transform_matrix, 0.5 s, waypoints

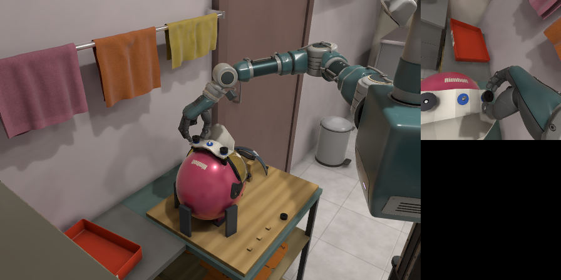R 544 -322 1087, 1 -1 -100, 86 52 0, 31, tips 15 24 124, 23 70 125, 7 71 125, -10 41 62, -22 40 56. Base. Camera 308 642 1639, 17 -85 -50, -98 -19 0
matrix: -0.516 0.857 0.005 0.544 0.857 0.516 -0.006 -0.322 -0.008 0.001 -1.000 1.087; gripper: 0.031; thumb: 0.015 0.024 0.124; index: 0.023 0.070 0.125; middle: 0.007 0.071 0.125; ring: -0.010 0.041 0.062; little: -0.022 0.040 0.056
base: 0.000 0.000 0.000

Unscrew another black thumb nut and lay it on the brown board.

matrix: 0.261 0.965 0.003 0.545 0.965 -0.261 0.004 -0.320 0.005 0.002 -1.000 1.087; gripper: 0.032; ring: -0.010 0.041 0.065; little: -0.022 0.040 0.059
